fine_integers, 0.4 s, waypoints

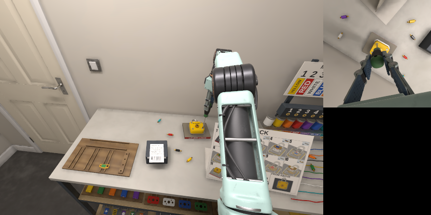R 683 -37 253, 0 1 -100, -79 61 1, 31. Base. Camera 5 146 773, 77 10 -64, 13 -99 0
68347,-3670,25304,-13834,28149,134,3075,0,0,0

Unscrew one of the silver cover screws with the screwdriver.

68268,-3687,24870,-21281,22977,-42,36,5,5,0
